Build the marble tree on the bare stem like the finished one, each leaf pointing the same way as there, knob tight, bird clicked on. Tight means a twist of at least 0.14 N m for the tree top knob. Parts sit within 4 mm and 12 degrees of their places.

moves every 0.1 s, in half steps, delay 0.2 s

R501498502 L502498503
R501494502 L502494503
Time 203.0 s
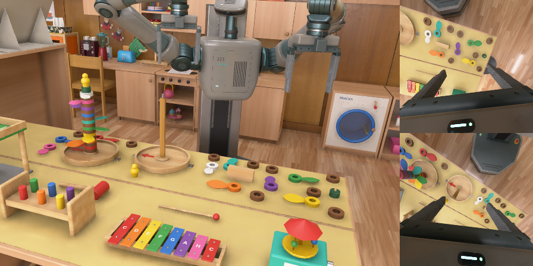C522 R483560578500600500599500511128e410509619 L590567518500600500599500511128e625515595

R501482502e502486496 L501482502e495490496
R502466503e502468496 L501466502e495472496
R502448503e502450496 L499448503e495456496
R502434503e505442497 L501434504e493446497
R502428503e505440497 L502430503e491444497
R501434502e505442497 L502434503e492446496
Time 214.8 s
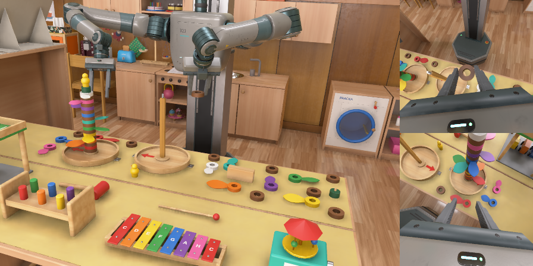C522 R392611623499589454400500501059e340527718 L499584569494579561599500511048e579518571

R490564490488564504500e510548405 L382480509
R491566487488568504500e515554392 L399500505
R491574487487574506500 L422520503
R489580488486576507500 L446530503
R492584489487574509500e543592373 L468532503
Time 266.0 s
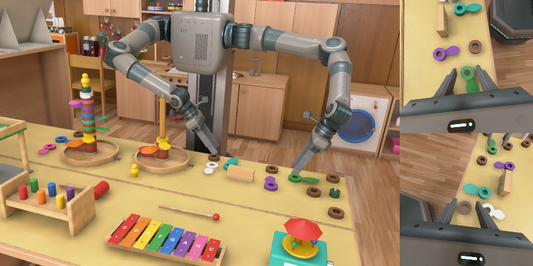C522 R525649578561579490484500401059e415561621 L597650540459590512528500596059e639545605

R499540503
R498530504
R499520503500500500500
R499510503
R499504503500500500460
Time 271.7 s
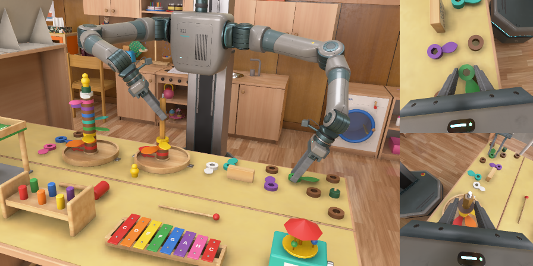C522 R471613569561579507511500401049e383547636 L597657540459591512528500596048e637549602

R499562503 L425390518500504500500
R499542503 L405378525500506500500
R498524501 L388374529500506500500
R498510501500500500510 L380376530500506500500
L375382531500506500500e483468483
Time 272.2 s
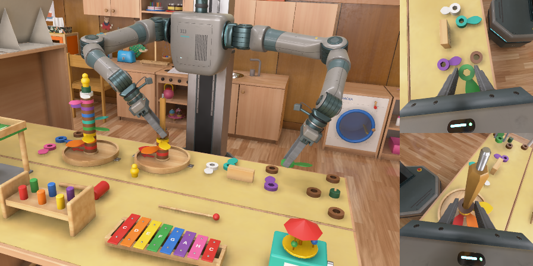C522 R471630570561579507511500401049e385557635 L587641542460591512530500595048e641544607

R499496503 L372386533501506502500
L369388533501506502500
R497492502 L366390535501508502500
R487482502 L363392534
R476468504 L363396534500508500500e445456446
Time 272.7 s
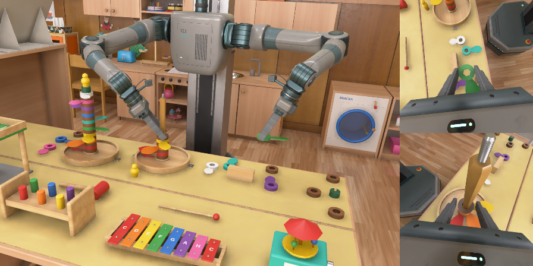C522 R471631569561579507511500401059e386558635 L562617548460591514533500594048e639538605

R457442515 L361400535500506500500e434448441
R444420534 L360402537500508500500
R434402566498502501500 L355408537
R434400597498504501500 L352414539501508502500
R436414625501506502500e395432602 L348422540
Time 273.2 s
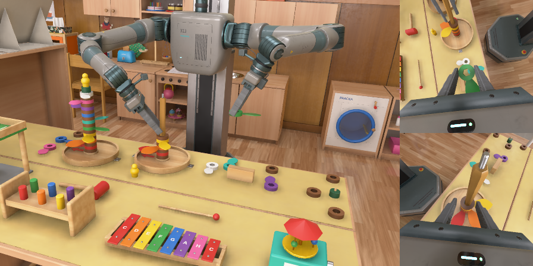C522 R465624571561579507510500401059e381553638 L534597554461591516538500592048e628529594

R434436643501506502500 L345430540499508503500
R422472647501506502500 L342442539498508501500e376446440
R407504640 L342452539498508501500e369448445
R391536624502506499500 L347466538500506500500e369454452
R378558604 L357478536501506502500
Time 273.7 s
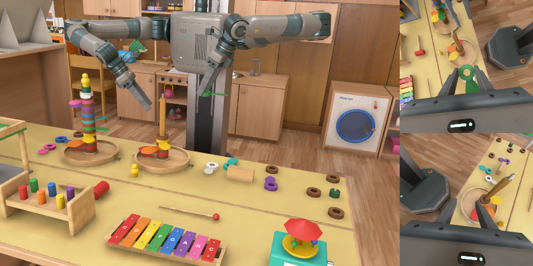C522 R451609594560580503506499400059e360541659 L503582562462591518543500590048e608518582

R370576586502504499500 L375494531501506502500
R365584572502504499500 L395508527
R361586560e470540597 L417520521499504503500
R358586552e478534584 L441528517
R354582546e485530569 L464530511498502501500
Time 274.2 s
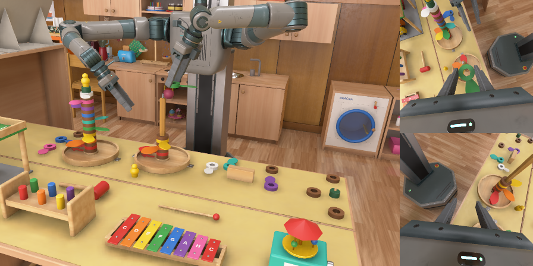C522 R427620614561579501503499400059e346547686 L475578568463591520547499588048e583512573

R349576542501498502500e490530556 L482528505
R344566538500496500500e494526541 L492518503
R341556535500494500500
R349544532500492500500
R360536527501490502500
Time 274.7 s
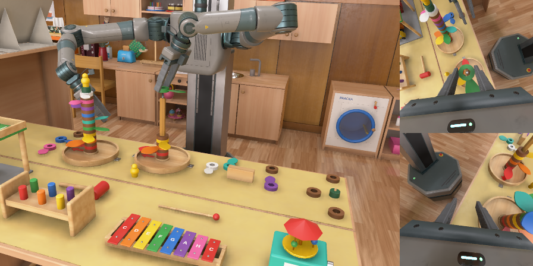C522 R397636623561579501503500400059e342553701 L467584570463591520548500588048e576514571

R383532521501490502500
R408532515501492502500
R440532508501494502500
R466530504
R487520502
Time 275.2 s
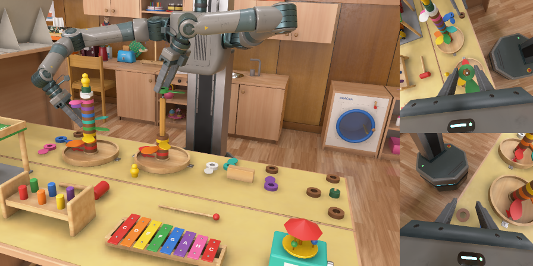C522 R370645629562578505508500400059e343558702 L467584570463591520548500588048e575514571

R496510501498498501500
hold
R501498502
hold
hold
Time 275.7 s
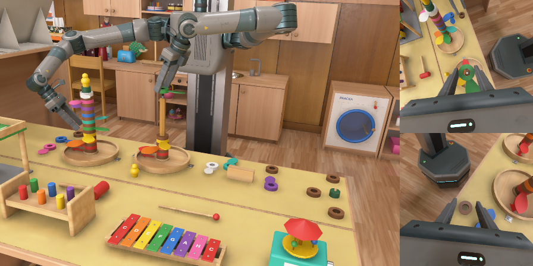C522 R365649629562579506510500401059e344560700 L467584570463591520548500588048e575514571

hold
hold
R504498499 L506500501
L507500500
hold
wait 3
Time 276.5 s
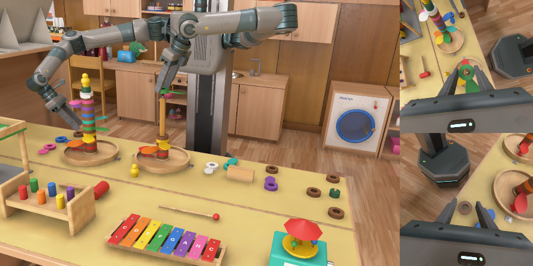C522 R365649629561579506511500401059e344560700 L467584570463591520548500588048e576514571

R503514501 L501506502
R503530501e507512478 L501514502
R503542501e508518477 L501520502
R502540499 L501524502500498500500
R503530501 L501524502
R503518501 L501524502
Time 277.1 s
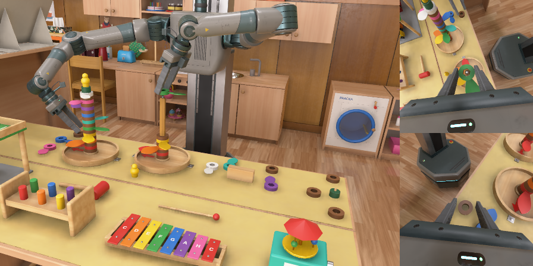C522 R366653629562579506511500401059e344561698 L467586570463591520548500588048e576515571

R503508501 L503526501
R503504501501500502460 L503534501e494516495
R500500500501500502460 L503554501e493524493
R501496502500500500460 L501576502e489534491
R501496502500500500490 L501600502
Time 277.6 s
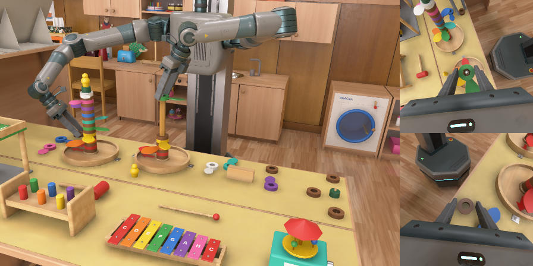C522 R366657629561579506511500401048e345563697 L467592570463591520547500588048e576518570

R503492501500500500490 L503614501
R504482499500500500490 L503618501
R509466499 L503612501
R524436496 L503596501e483552493
R541408493 L503580501
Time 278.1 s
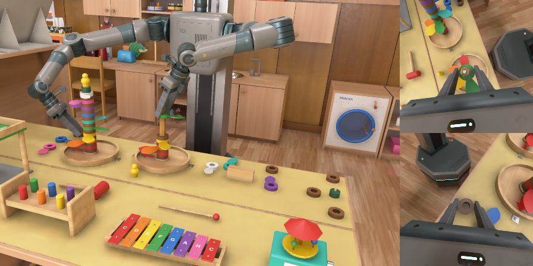C522 R366657629561579507511500401048e345563697 L467611570463591520547500588048e573527568

R562382488 L503558501
R579368484 L503540501
R593362479e492442510 L503522501
R602362478e495442493 L503510501500500500510
R607364475
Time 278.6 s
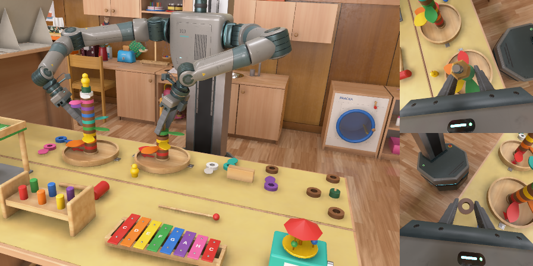C522 R374639627561579506511500401048e342555702 L467627570463591520548500588048e571536567

R612368471 L501498502
R614372467 L501494502
R616376463 L503490501
R618380459e515450441 L512484496
R620384456e522444426 L525472487
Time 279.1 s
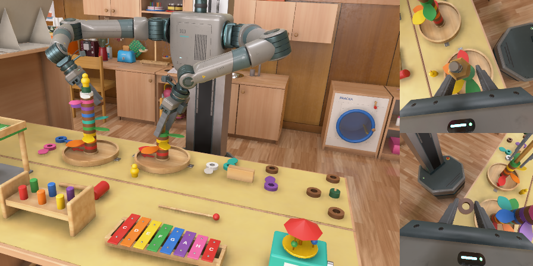C522 R395612621561579506511500401048e342543700 L467629570463591520548500588058e571536567

R623390449 L551458472500506500500
R625398442 L577448456500512500500
R629406433 L603456441500522500500
R631414426 L620474431500534500500e573512517
R632428416 L627504431500546500500e556524514
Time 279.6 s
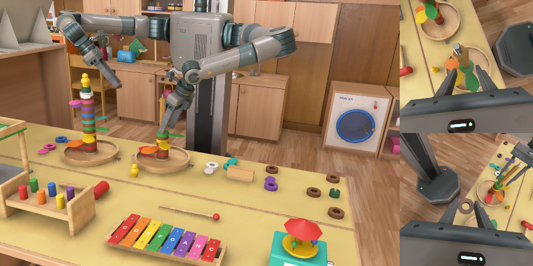C522 R419590611561579507511500401048e346533686 L474623566464591521550500587058e577534568

R630440407e577460376 L629530437500554500500e539536514
R628456401e589468372 L635552452500560500500e533544509
R623470397e595474378 L642562470500566500500e530544511
R615488398 L652570494500570500500e535544512
R602502405 L653572518500572500500e544534518
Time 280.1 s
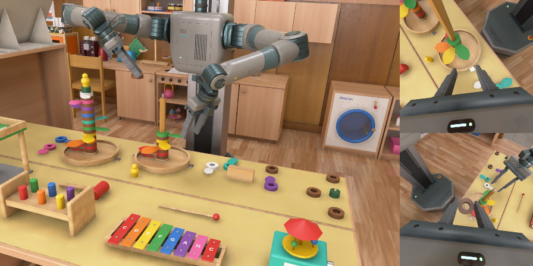C522 R445576594561579507511501401048e360524662 L498624553471591531573500568058e590539571

R587516415 L646570538500566500500
R571526427 L626568549499558498500
R552536445 L598566546499546498500
R535540459 L571564539499534498500
R520538476 L543552526
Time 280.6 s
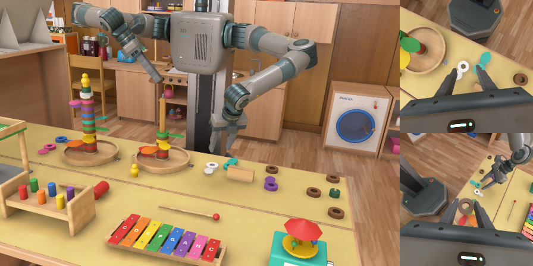C522 R466576575561579508511501401048e378523641 L528639555487591541596501528058e600546575

R509530489 L523540516
R503516498 L509524506500504500500
hold
R499502503
hold
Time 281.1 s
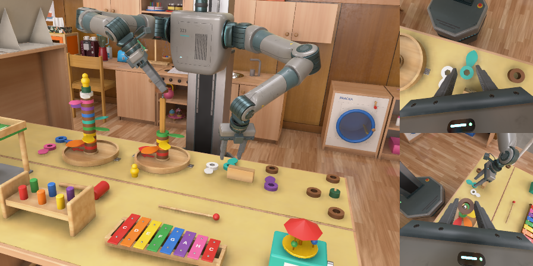C522 R471583569561579507511500401048e383528636 L538649560494591542599500513058e604550577

hold
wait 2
L498496504
R498498504 L495496503
R496498505
L497496502
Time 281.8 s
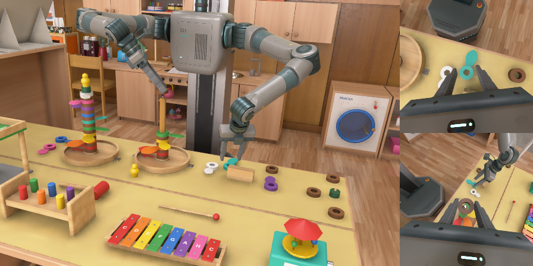C522 R471584569561579507511500401048e383528636 L538650560494591542599501512058e603551577

hold
hold
hold
R502506503 L498514501
R505514504 L498532501
R505522504 L497542502
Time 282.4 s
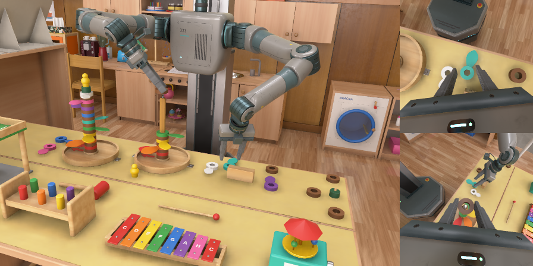C522 R470584569561579507511500401048e383528637 L537650560494591542599501513058e603551577

R502526503 L499542503
R501526504 L498530501499500498500
R501528504 L499520503
R499536503
R499548503 L499504503500500500460
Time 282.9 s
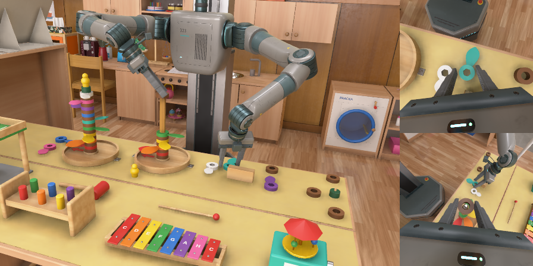C522 R471589569561579507511500401048e383531636 L537657560494591542599500513058e601555577

R499574503 L500498500500500500460e492496496
R499598503 L500496500500500500460
R499616503e507566495 L500494500500500500490
R498620501 L499492503500500500490
R498608501 L498482504500500500490
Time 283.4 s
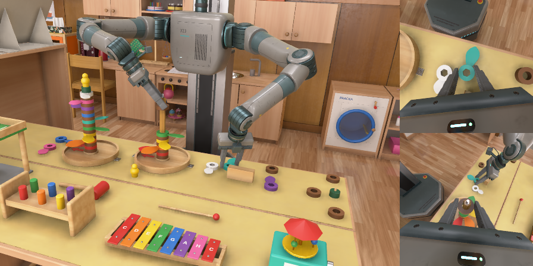C522 R471602569561579507511500401048e383538636 L537658560495591542599500512048e600555576

R499592503 L495468503500502500500
R499568503 L485440503500504500500
R499548503 L473410507500506500500
R499526503 L455382509500510500500
R499512503498500501511 L443364513500512500500e474438484
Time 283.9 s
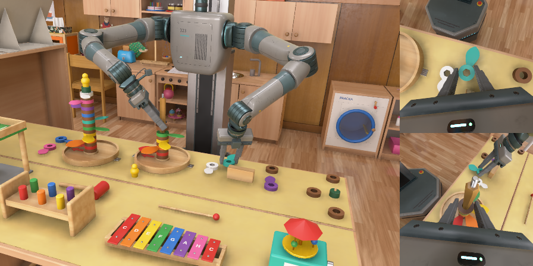C522 R471622569561579507511500401048e384550635 L536652561495591542599500511048e601552576

R499500503 L430354515500516500500
L423352515502518499500
R498492501 L418354515502518499500
R497492502 L414358516502518499500
R487484502 L409360517500520500500e419434478
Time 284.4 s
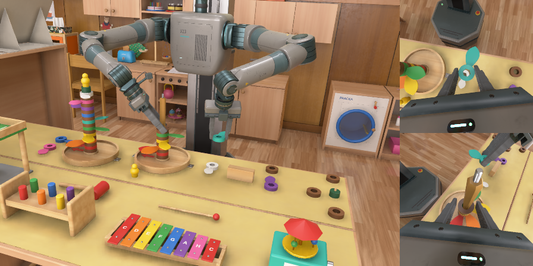C522 R471625569561579506511500401059e385552635 L523625562499591542600500502048e597540574

R472472505500502500500 L406362519500520500500e410434480
R447452515501504502500 L402364520500522500500e400434482
R421438530501508504500 L397372520500522500500e393436487
R398434556498514508500 L392380519500522500500
R385442583499518513500 L386392521500524500500
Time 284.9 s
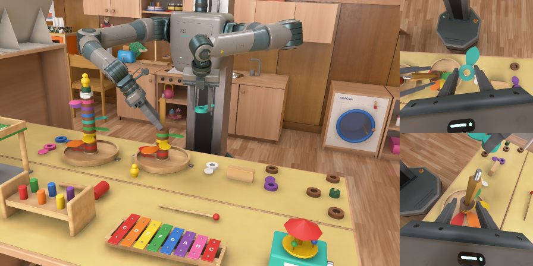C522 R466620570561579506509500400059e382550637 L505598565505591542599500488048e581527570

R379456606500524514500e391432617 L384412522500524500500
R378472619501526516500e398430627 L386434521500524500500
R377490624502530520500e407444633 L396464519500522500500
R374502624503530522500e416454639 L409490517500520500500
R367514617505532521500e428466638 L431516514500514500500
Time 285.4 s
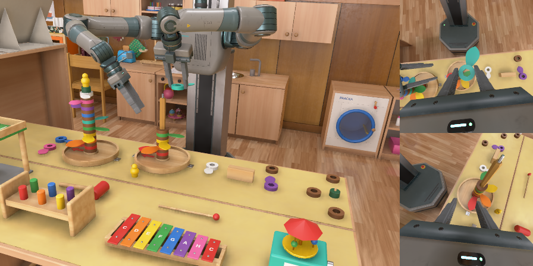C522 R442610588553585496494499400059e362536656 L482579569512591541596500471048e557516568

R359524605505534521500 L452530509500510500500
R352534588508534521500 L475534505
R346542573508534521500 L490528502
R339552556510532522500e471508591 L497518502
R336558541509532520500e480512570
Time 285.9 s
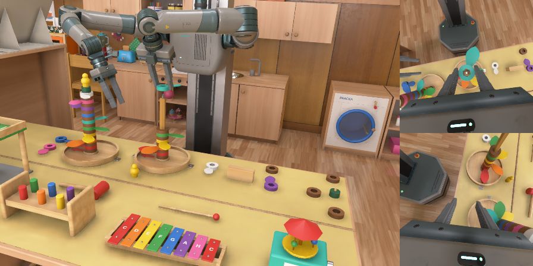C522 R414614609538592488471499404059e347529685 L470582571516590540593499463048e541518569

R335564522509530520500 L501502502498500501500
R336570509509530520500 L503500501
R338576498511530519500
R344578489510528518500
R357580483509526516500e506528467
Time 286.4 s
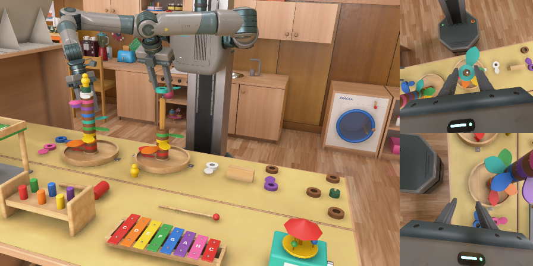C522 R381627615523596487451500413059e342532700 L469584571516591539593500463048e540519569

R373578481507522514500
R399574480505516511500
R424566485504512509500
R453554489
R473542492501506504500
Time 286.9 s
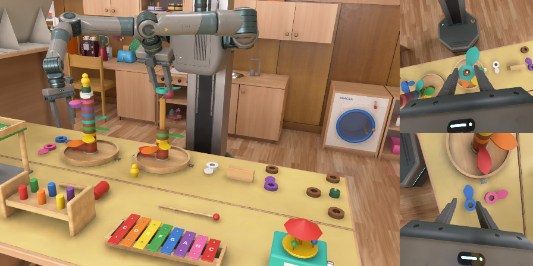C522 R354643612513599490438501422059e343538696 L469584571516591539593500463048e541519569

R489524495
hold
R502502499501500502500
hold
hold
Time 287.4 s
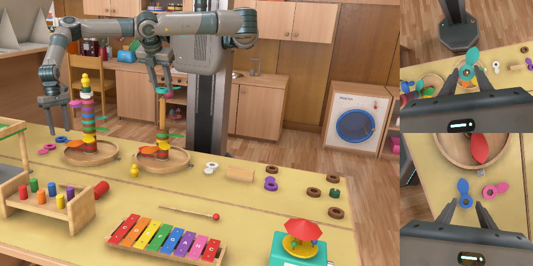C522 R349650611511599491435500424059e344543692 L469584571516591539593500463048e541519569

hold
hold
hold
R503496501 L506498501
R504496499
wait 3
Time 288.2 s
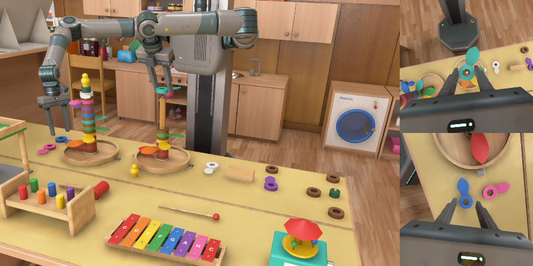C522 R349651611511599491436500424059e344543692 L469584571516591539593500463048e541519569

L504508502
L504516502
L504522502
L503524501
L503524501e496512498
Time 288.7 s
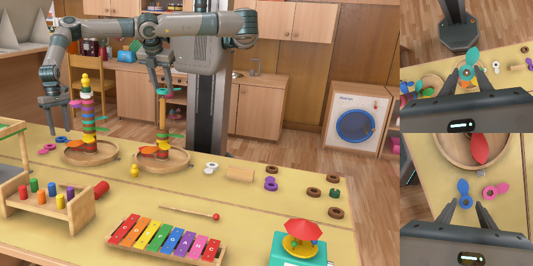C522 R350650610511599491436500424059e344543692 L470586571516591539593500463048e541520569

L503526501e496512498
L503532501e496516498
L501542502e493524497
L501566502e495538496
L503590501e491556494
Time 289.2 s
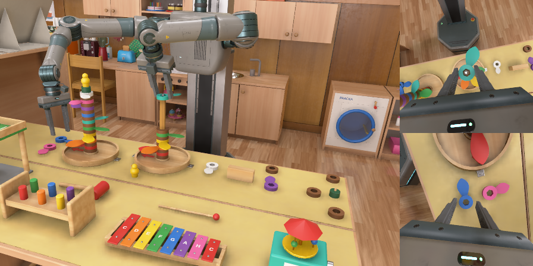C522 R350650610511599491436500424059e344542691 L470591571516591539593500463048e541522568

L503604501e489560495
L503610501
L503600501
L503586501
L503564501
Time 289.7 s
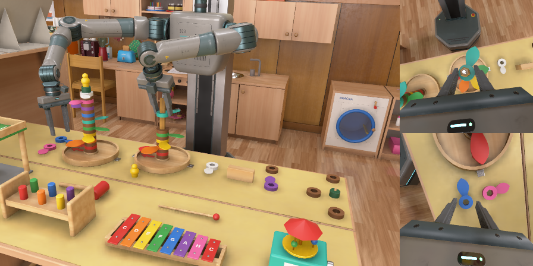C522 R350651610511599491436500424059e344543692 L470610571516591539593500463048e540532567

L503544501
L503524501
L503512501500498500511
L503502501
L503496501
